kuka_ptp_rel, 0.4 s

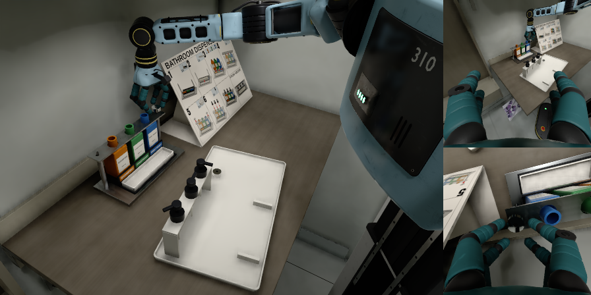R joints 48 58 -49 64 69 -85 -47, 507 -485 1014, 0 0 -100, 69 72 -1, 35, tips 18 -26 131, 19 25 131, -19 20 130, -19 -21 130. L joints -28 33 51 130 -63 91 -150, 326 283 1238, 37 -85 -37, -93 -37 -8, 112, tips 19 66 131, 19 -66 131, -19 -66 131, -19 66 131. Torso joints 881. Base. Camera 374 332 1506, -9 -77 -63, -100 7 5

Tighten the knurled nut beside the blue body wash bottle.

R: PTP_REL {A1 -2.67, A2 3.41, A3 -0.21, A4 7.20, A5 1.62, A6 0.49, A7 -8.31}
R: GRIP(17.7)
R: SET_thumb({thumb_x 1.0, thumb_y 10.6, thumb_z 0.1})
R: SET_index({index_x 0.0, index_y -10.9, index_z 0.0})
R: SET_middle({middle_x 0.0, middle_y -3.3, middle_z 1.1})
R: SET_ring({ring_x 0.0, ring_y 5.5, ring_z 0.6})
